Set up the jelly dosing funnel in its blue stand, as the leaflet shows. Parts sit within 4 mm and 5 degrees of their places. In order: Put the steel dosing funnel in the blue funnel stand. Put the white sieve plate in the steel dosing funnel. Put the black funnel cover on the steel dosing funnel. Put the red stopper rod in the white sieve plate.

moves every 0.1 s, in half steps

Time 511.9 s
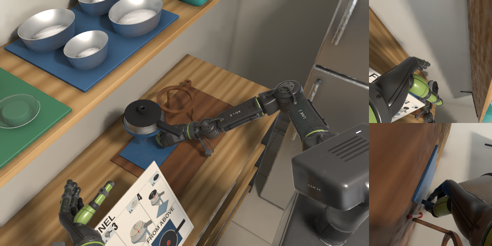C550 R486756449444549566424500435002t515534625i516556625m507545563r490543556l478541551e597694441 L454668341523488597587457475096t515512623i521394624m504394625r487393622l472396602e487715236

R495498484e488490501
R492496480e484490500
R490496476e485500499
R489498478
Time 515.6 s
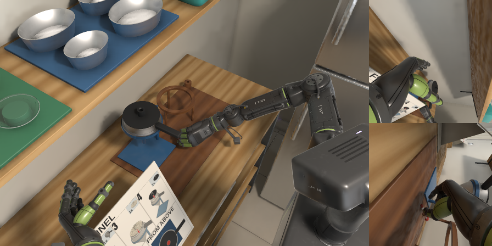C550 R510756445437563545442500419016t515525624i516569626m506543574r490540566l479539559e618685441 L454668341523488597587457474096t515512623i521394624m504394625r487393622l472396602e487715236

hold
R501498498
R499496497500500500500
hold
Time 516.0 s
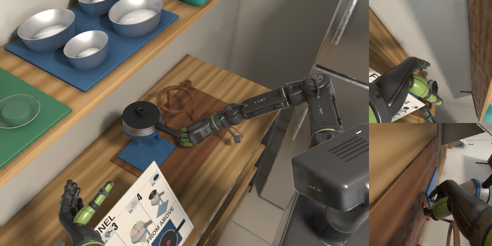C550 R510757446437564544442500418016t515525624i516569626m506543574r490540566l479539559e617685441 L454668341523488597587457474096t515512623i521394624m504394625r487393622l472396602e487715236

R501498498
R500498500i499499500
R489502508t500506499i500493499r500500499
R479506514t500503500i500497500r499500500
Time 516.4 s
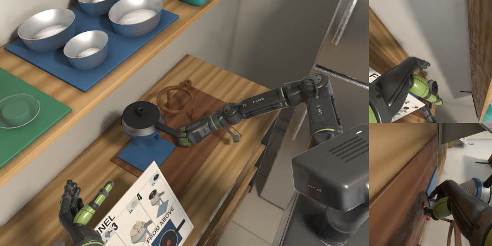C550 R509757447437564544442500418012t515528624i515565625m506543574r490540566l479539559e616685442 L454668341523488597587457474096t515512623i521394624m504394625r487393622l472396602e487715236

R476508515t501508498i501492498m500500499r500500499l500500499
R478510516t500498500i499500500m500501501r500500501l500500501
R483508511t500499500r501500500
R490510506i499503501l500500501
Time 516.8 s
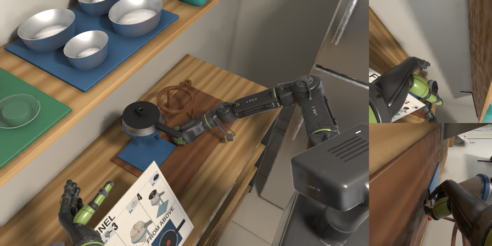C550 R504760450437564544442500418011t515529624i515564625m506544574r490540566l479539560e611688442 L454668341523488597587457474096t515512623i521394624m504394625r487393622l472396602e487715236

R493508505t500499501
R494508503r499500500
R496504503
hold
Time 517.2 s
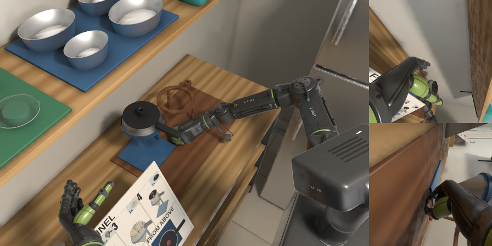C550 R503761451437564544442500418012t514528624i515565625m506544575r490540566l479539560e609690442 L454668341523488597587457474096t515512623i521394624m504394625r487393622l472396602e487715236

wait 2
Rt501505500i501495500
hold
Rt501506500i501494500
Rt501505500i501493500
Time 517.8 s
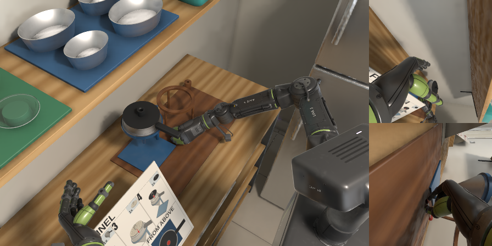C550 R502761451437564544442500418006t515532624i515563626m506544575r490540566l479539560e609690442 L454668341523488597587457474096t515512623i521394624m504394625r487393622l472396602e487715236

Rt500505500i501493500
Rt500505500i501492499
Rt500505500i501490499
Rt500505500
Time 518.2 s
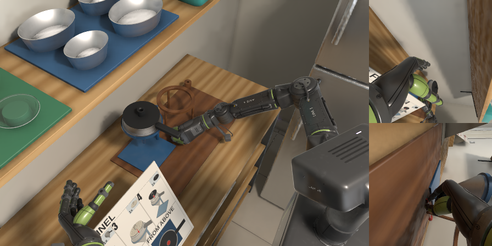C550 R502761451437564544442500418000t515538625i516558627m506544575r490540566l479539560e609690442 L454668341523488597587457474096t515512623i521394624m504394625r487393622l472396602e487715236

Rt500504499i501493498l500500499
Rt502512495i503486494m500500497r500501498l500500498
Rt502519491i504478490r500500497l501500497
Rt503521491i505476489m500500497
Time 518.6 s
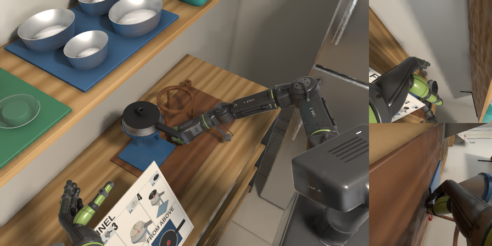C550 R502761451437564544442500418000t514540624i517556626m506544572r490540564l478539558e609690442 L454668341523488597587457474096t515512623i521394624m504394625r487393622l472396602e487715236

R504504500m500500497r500500497l501501497
R504502500499500497500i503480491m500500497r500500497
R503498499498500495500i503482492m500500497l501501498
R503494499498500495500t506512495i503485493m500500497r500500497l500500498
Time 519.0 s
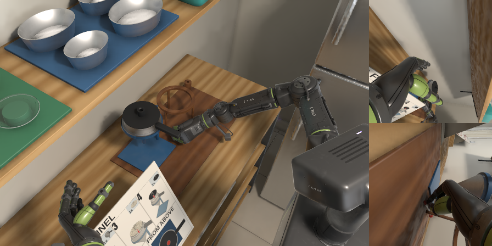C550 R502760451438565544442500418000t510545622i518549624m506544569r490540561l479540555e608688442 L454668341523488597587457474096t515512623i521394624m504394625r487393622l472396602e487715236

R501488498497500496500t506509497i501489495m500500497l500500498
R500482496496500495500t506510496i501488494m500500497r500501497l500500498
R499480493495500493500t508512496i503487494m500500497l500501498
R498480495495502493500t508513495i503486493
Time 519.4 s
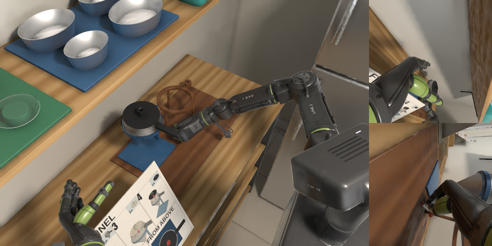C550 R502758451441568542442500418000t509544622i517549624m506544565r490541558l478540553e607684443 L454668341523488597587457474096t515512623i521394624m504394625r487393622l472396602e487715236

R498480495495502493500t508514495i503485493m500501499r500501499l500501499
R498482495493502492500t508515494i503484492m500501499r500501499l500501499
R497482496493502492500t507512495i502488494m500501498r500501498l500501498
R497480496495502493500t506503499i501497499m500501497r500501498
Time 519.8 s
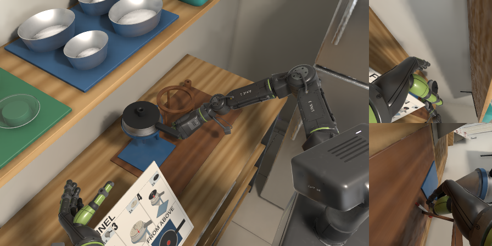C550 R502755450445574540441500419000t509545621i519547624m506545563r490542557l478542551e604677443 L454668341523488597587457474096t515512623i521394624m504394625r487393622l472396602e487715236

R500480496495502493500t505496501i499503501m500500499
R498480495493500492500m500499502r500500501l501499502e489484499
R498480495493500492500m500499504r500500503l501499503
R498482495495502493500m500499504r500499504l501499503
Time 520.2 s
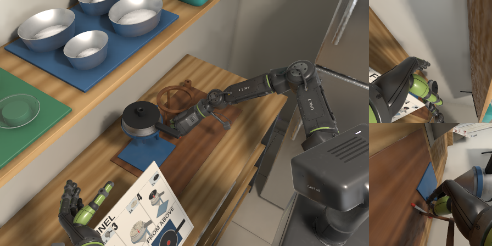C550 R502751449450579536440500420000t509543622i518549624m506545564r490542557l478541552e602673442 L454668341523488597587457474096t515512623i521394624m504394625r487393622l472396602e487715236

R498482495495502493500i500502501m500499503l500499502
R498482495494502490500t504496502i499504502m500499509r500498508l500498507e488484498
R498480495494502490500i500504502
R498480495495502493500i500502501
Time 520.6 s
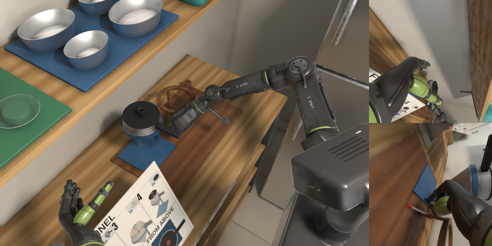C550 R501748448456583534439500421000t512540623i518553626m506543572r490540565l478539558e599669442 L454668341523488597587457474096t515512623i521394624m504394625r487393622l472396602e487715236

R498480495495502493500t502500501
R500482496493502492500i499499500e492492498
R502482492493500492500t501502500e494496499
R508486489495500493500t500503500i499498499e503496499
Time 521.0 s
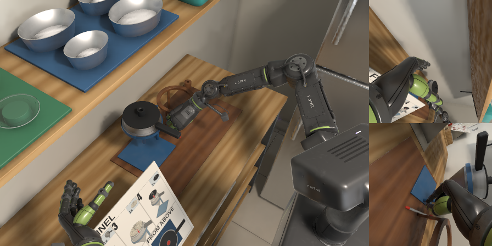C550 R501744447462587530438500421000t514540624i518552626m506543574r490540566l478539560e598666441 L454668341523488597587457474096t515512623i521394624m504394625r487393622l472396602e487715236

R514488482497500494500t501506498i501491497m500500499r500500499l501500499e509498500
R519492481496500495500t501508497i501490497m500500497r500500497l501500497e515502501
R521494482t501503499i500499500e518500500
R516496483498500499500t501505499i500498500m500500497r500500497e513502500
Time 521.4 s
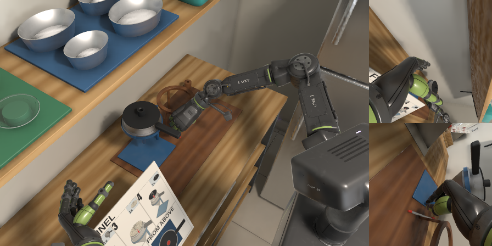C550 R505743444465589528438500421000t513540624i517550625m506544572r490540564l479539557e601666441 L454668341523488597587457474096t515512623i521394624m504394625r487393622l472396602e487715236

R507498490i501497499m500500497r500501498l500501498
Rr500501498
hold
Rt501502499i500499500m500500501
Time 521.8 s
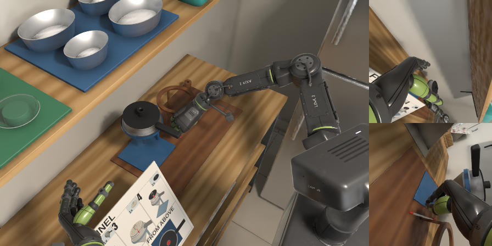C550 R506743443465590527438500421000t513539624i518550625m506544569r490541561l479540555e602666441 L454668341523488597587457474096t515512623i521394624m504394625r487393622l472396602e487715236

Ri499500500m500500502r500500501l500500501
Rt501503498i500499499m500500502r500500502l500500502
Rt501503499i501499500
Rt500493502i499512503m500500501
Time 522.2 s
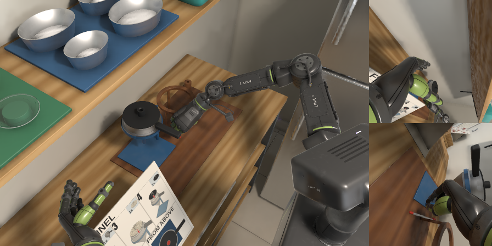C550 R506743443465590527438500421000t514540624i518552626m506544571r490541563l479540557e602666441 L454668341523488597587457474096t515512623i521394624m504394625r487393622l472396602e487715236

Rt500473504i498527504m500500502
Rt501459502i498545500m500500503r500500502l500499501
Rt502460498i499543496l500500501
Rt501471495l500500502
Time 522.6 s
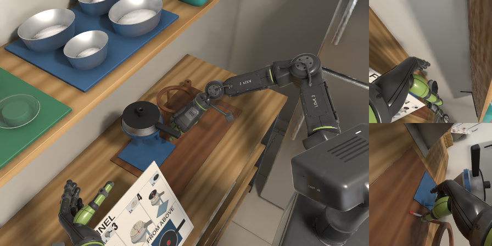C550 R506743443465590527438500421058t515498626i516598626m506543574r490541565l478539558e602666441 L454668341523488597587457474096t515512623i521394624m504394625r487393622l472396602e487715236

Ri499514496r500500501
Rt500493498i499504498
hold
R503498499t500513502i500492502
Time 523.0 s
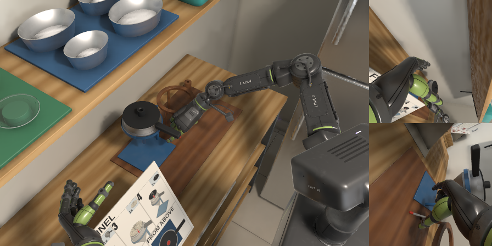C550 R506743443465590527438500421072t515488623i515605623m506543574r490541566l478540559e602666441 L454668341523488597587457474096t515512623i521394624m504394625r487393622l472396602e487715236

R505502498502500501500t500517501i500483499
R508506498504500505500t500513500i500483496e512512502
R510506498505500507500t500508495i500487490e519520503
R510506498505500507500t501509489i501488484e517516502
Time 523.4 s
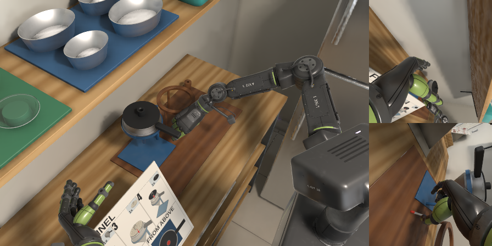C550 R507745443462588530438500421043t515506622i515584617m506543574r490541566l478540559e605669442 L454668341523488597587457474096t515512623i521394624m504394625r487393622l472396602e487715236

R511508497504500505500t501511484i501489488e515514501
R508508498504500505500t500510486i501490493e515516501
R508508498505500507500t500512492i501492499
R510506498505500507500t501510497
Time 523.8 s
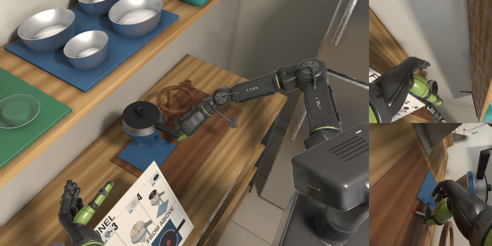C550 R509747443458585533438500421022t516520607i517570608m506543574r490541566l478540559e609672442 L454668341523488597587457474096t515512623i521394624m504394625r487393622l472396602e487715236

R510506498504500505500t500501499i500497499
R508506498506500506500t500496500i500499500e513518500
R508508498505500507500t500499500
R509510500503500506500t501502500
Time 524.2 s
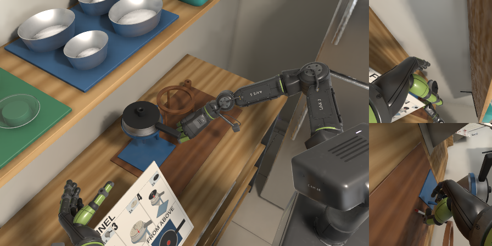C550 R510749443454582536438500421021t516521606i517569608m506543574r490541566l478540559e612675442 L454668341523488597587457474096t515512623i521394624m504394625r487393622l472396602e487715236

R508510502504500505500t500504500
R506510501504498505500t500501500i500498499
R506510501504498505500t500505499i501494498m500500498r500500498l501500499e509520500
R505510503504500505500t500501500i500499500m500500501r499500500l500499500e509522500
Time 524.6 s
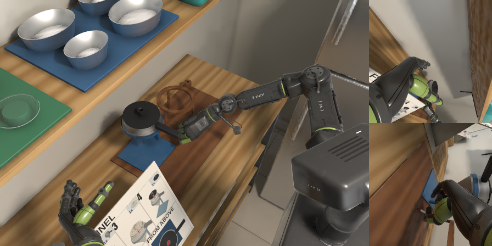C550 R511751444451579538439500421015t517525606i518565607m506543573r490541565l479540559e614678442 L454668341523488597587457474096t515512623i521394624m504394625r487393622l472396602e487715236

R505510503503500504500i499502500m500500501e504516500
R503508504503500504500t500500501i499503501r500500501e500508500
R501508503503500504500
R501510503503500504500
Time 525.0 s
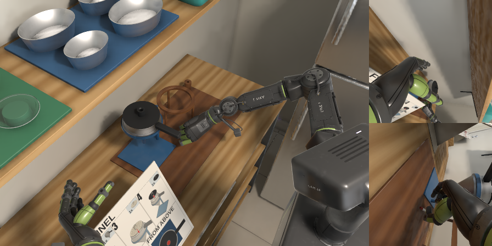C550 R511754445449577539439500421016t517525607i517568608m506543574r490540566l478539559e615680442 L454668341523488597587457474096t515512623i521394624m504394625r487393622l472396602e487715236

R502510505
R502508505503500504500
R502508505503500504500
R503508504
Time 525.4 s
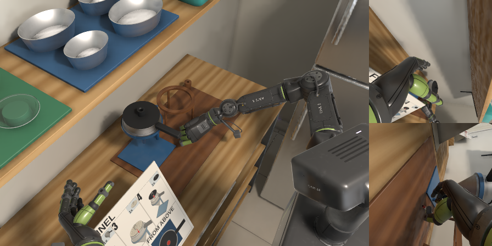C550 R511756447448575540439500421015t517526607i517568608m506543574r490540566l478539559e615682442 L454668341523488597587457474096t515512623i521394624m504394625r487393622l472396602e487715236

R502504501502500501500
hold
hold
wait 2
R492504507500498500500
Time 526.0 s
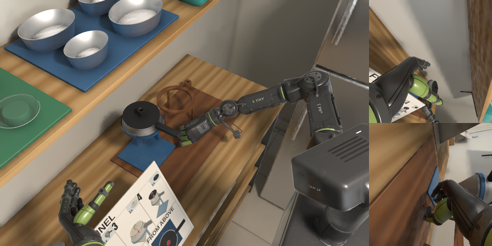C550 R511757447448575541439500421015t517526607i517568608m506543574r490540566l478539559e615683442 L454668341523488597587457474096t515512623i521394624m504394625r487393622l472396602e487715236

R481512519499496502500
R476518524499494502500
R477518522500494500500
R481514515500494500500
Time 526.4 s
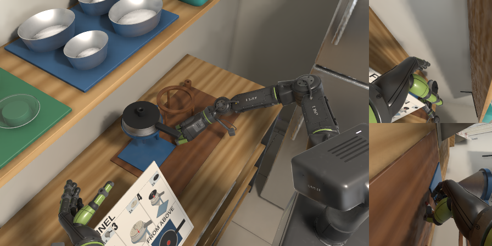C550 R506761451446575538442500418015t517525607i517568608m506543574r490540566l478539559e610688442 L454668341523488597587457475096t515512623i521394624m504394625r487393622l472396602e487715236

R488512510
R494512506
R496510503502500501500
R497504501
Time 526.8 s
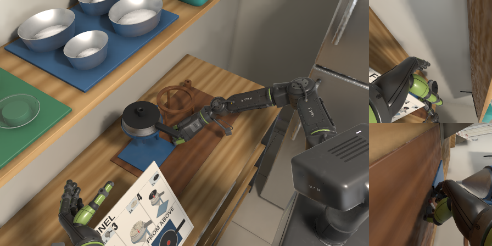C550 R504764453445575537444499417015t517526607i517568608m506543574r490540566l478539559e607691442 L454668341523488597587457474096t515512623i521394624m504394625r487393622l472396602e487715236

R500500500
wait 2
R500500500t501505500i501495500
R500502500
Ri501495500
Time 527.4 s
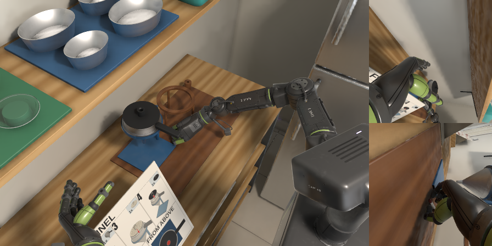C550 R504764453445574538443500418011t517529606i518565608m506543574r490540566l478539559e606691442 L454668341523488597587457474096t515512623i521394624m504394625r487393622l472396602e487715236

Ri501495500
Ri500495500
Rt500497500i500495500
Ri500495500
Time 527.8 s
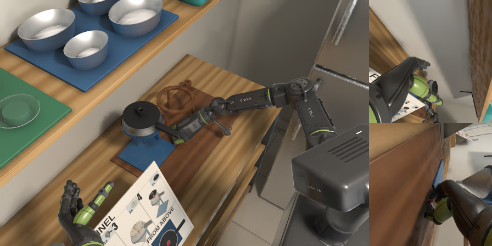C550 R503764453445574538443500418007t517530606i518561608m506543574r490540566l478539559e606691442 L454668341523488597587457474096t515512623i521394624m504394625r487393622l472396602e487715236

hold
Ri500495500
Ri500495500
hold
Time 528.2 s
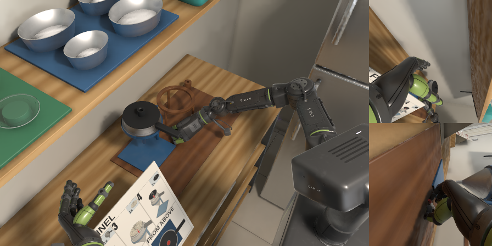C550 R503764453445574537443499418008t517528606i518557608m506543574r490540566l478539559e606691442 L454668341523488597587457474096t515512623i521394624m504394625r487393622l472396602e487715236

Ri500499500
Rt500503499i500498499m500500499
Rt501506498i501496498m500500497r500500497l501501497
hold
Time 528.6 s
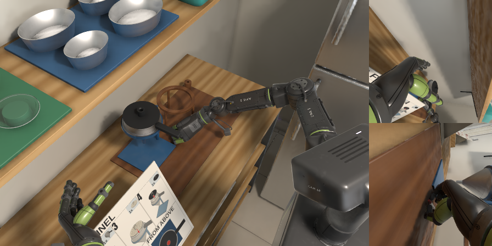C550 R503764453445574538443500418004t517531606i519555607m506543573r490540565l478539559e606691442 L454668341523488597587457474096t515512623i521394624m504394625r487393622l472396602e487715236

Ri501496498m500500497r500500497
Rt500503500i500496499m500500497r500500497l501501498
Rm500500497l501500498
Rm500500497r500500497l500500498
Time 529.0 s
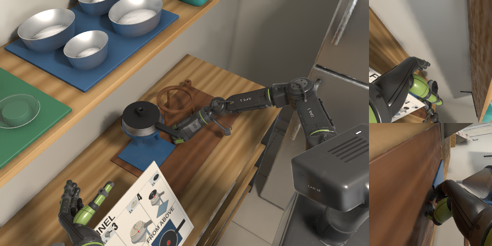C550 R503764453445574538443500418000t517534606i519554607m506544569r490540561l479540555e606691442 L454668341523488597587457474096t515512623i521394624m504394625r487393622l472396602e487715236

R502498501m500500497r500500497l500500498
R502494501i501495498m500500497l500500498
R501490498m500500497r500501497l500501498
R499484497t501500499m500500497l500501498
